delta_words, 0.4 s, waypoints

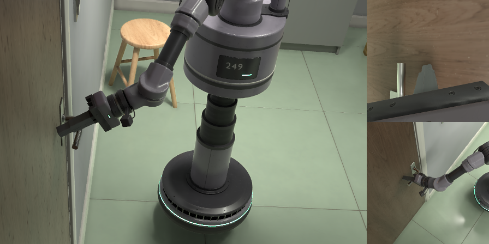R -220 982 1115, -87 43 -26, -35 -89 -29, 0. Camera 2043, 6 64 77, 99 -10 0

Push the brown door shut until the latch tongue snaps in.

R right 72 up 18 away 2 tipaway 0 open 40
